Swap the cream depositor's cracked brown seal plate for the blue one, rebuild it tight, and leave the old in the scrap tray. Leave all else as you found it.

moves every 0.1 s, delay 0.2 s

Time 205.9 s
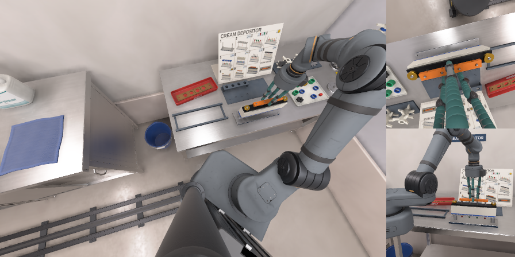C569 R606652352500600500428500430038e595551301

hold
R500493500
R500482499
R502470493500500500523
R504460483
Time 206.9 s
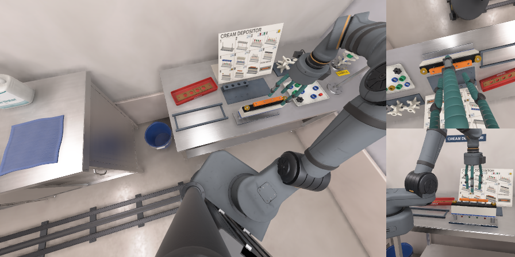C569 R608631343501600501429501430070e594542287

hold
hold
hold
hold
hold
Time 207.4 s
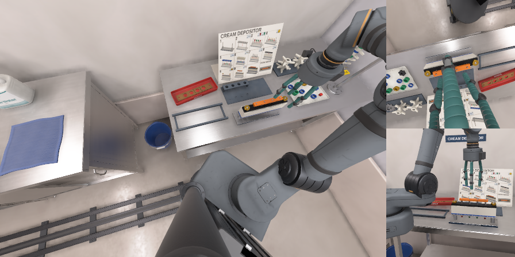C569 R610627337501600500429501430070e594540282

hold
hold
hold
hold
hold
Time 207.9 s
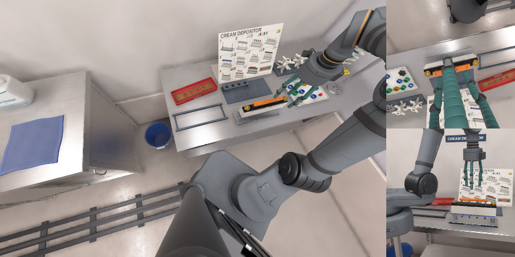C569 R610627337501600500429501430070e594540282

hold
hold
hold
hold
hold
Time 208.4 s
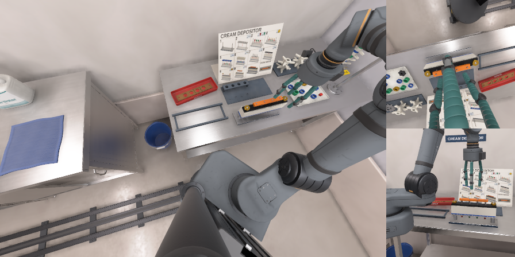C569 R610627337501600500429501430070e594540282

done
